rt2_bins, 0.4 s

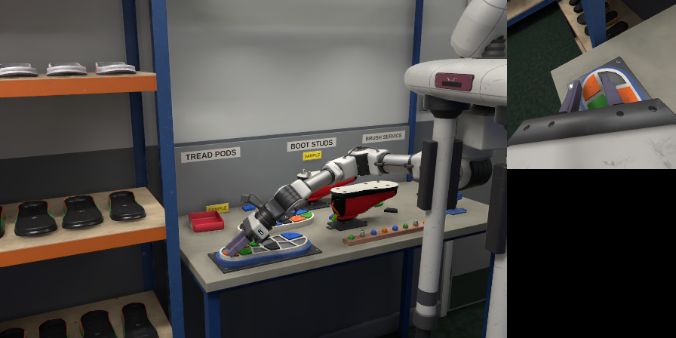R 367 641 46, 2 75 -66, 100 -4 -1, 38. Base. Camera -907 768 597, 96 -15 -23, -16 -99 -2

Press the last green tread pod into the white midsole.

0 137 107 156 127 128 128 74 128 128 128
